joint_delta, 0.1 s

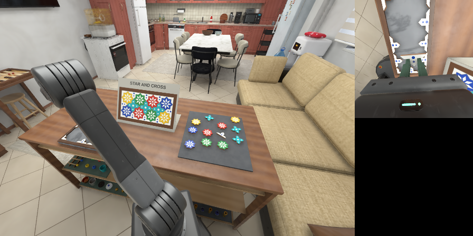R joints -40 49 55 0 76 -28, 584 352 116, -1 -1 -100, 92 -38 -1, 18. Torso joints 342. Base. Camera -85 -16 633, 75 -16 -64, -21 -98 0

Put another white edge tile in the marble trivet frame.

R478558415499520526491 B500500500
